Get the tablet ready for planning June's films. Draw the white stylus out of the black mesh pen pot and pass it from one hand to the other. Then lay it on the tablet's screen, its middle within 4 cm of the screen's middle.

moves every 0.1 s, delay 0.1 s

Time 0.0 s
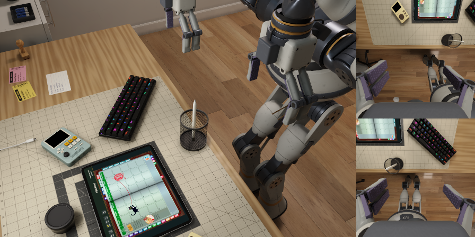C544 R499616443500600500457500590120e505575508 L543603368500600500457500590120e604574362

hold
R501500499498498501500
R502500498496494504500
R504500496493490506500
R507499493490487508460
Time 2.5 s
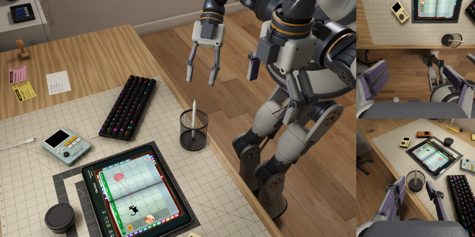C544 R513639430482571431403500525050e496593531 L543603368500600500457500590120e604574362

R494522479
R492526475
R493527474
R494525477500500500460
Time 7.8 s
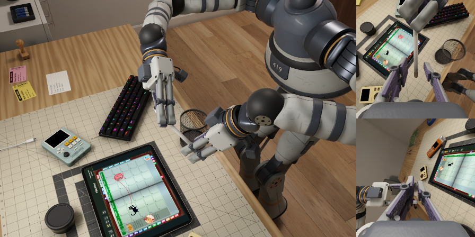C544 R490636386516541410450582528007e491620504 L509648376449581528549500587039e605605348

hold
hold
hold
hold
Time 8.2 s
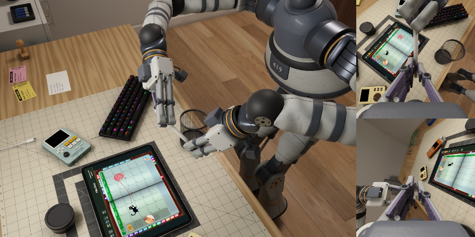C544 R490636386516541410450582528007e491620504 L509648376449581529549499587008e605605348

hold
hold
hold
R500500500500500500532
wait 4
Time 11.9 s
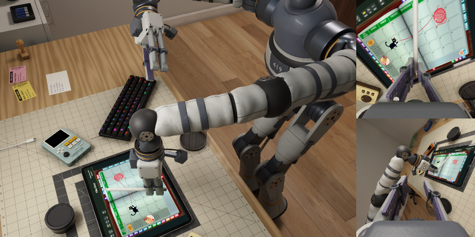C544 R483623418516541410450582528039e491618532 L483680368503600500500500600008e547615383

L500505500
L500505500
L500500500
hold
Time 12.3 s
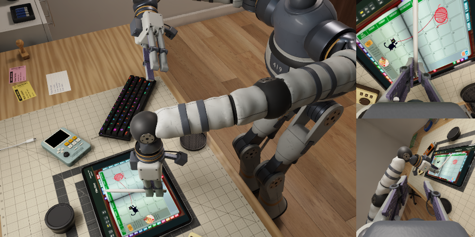C544 R483623418516541410450582528039e491618532 L483681368502600500501500600008e547616383

hold
hold
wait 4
L500499500500500500532
hold
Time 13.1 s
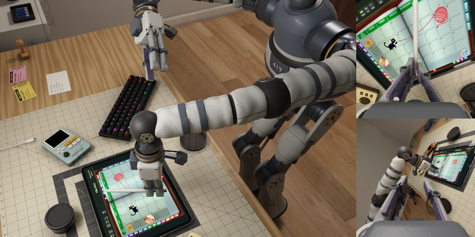C544 R483623418516541410450582528039e491618532 L483681368503600500500500600008e547616383

hold
hold
hold
hold
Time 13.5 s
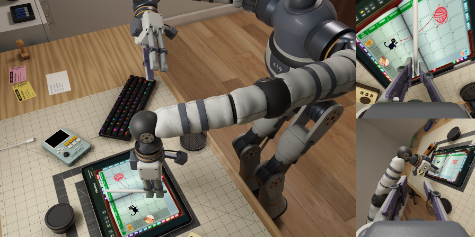C544 R483623418516541410450582528039e491618532 L483681368503600500500500600025e547616383

hold
hold
L500499500
L503491500
L507480500
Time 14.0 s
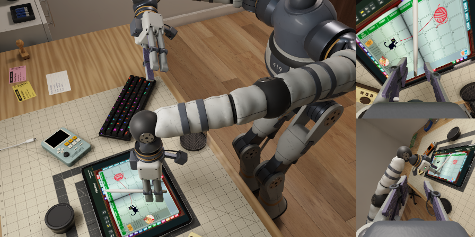C544 R483623418516541410450582528039e491618532 L483681368503600500501500600040e547616383

L515467499
L522457499
L528453499
L529455499
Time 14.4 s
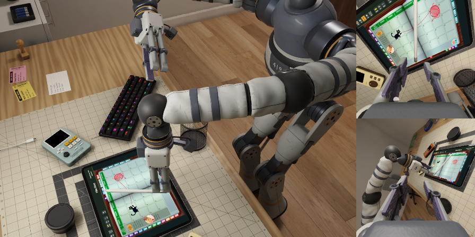C544 R483623418516540410450582528039e491618532 L490667368502600500501500600040e554605375

L524463499e523476484
L516474500e515487491
L509487500
L504495500
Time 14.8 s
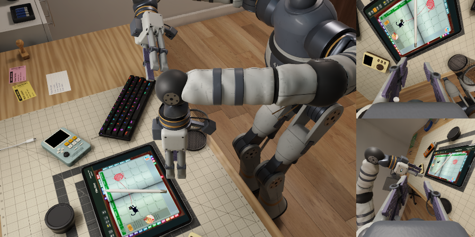C544 R483623418516540410450582528039e491618532 L498654368502600500501500600040e564594369

hold
hold
hold
hold
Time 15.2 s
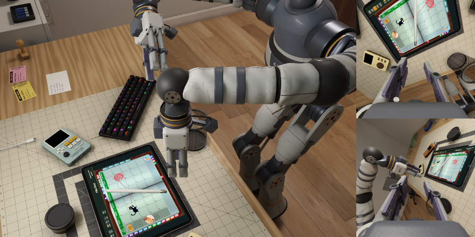C544 R483623418516541410450582528039e491618532 L498653368503600500500500600040e565594369

hold
hold
hold
hold
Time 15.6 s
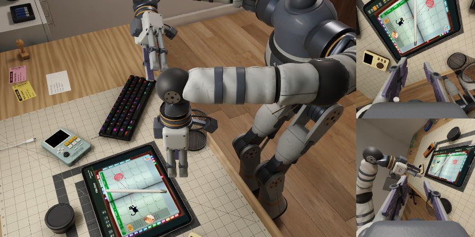C544 R483623418516541410450582528039e491618532 L498653368503600500501500600040e564594369

done
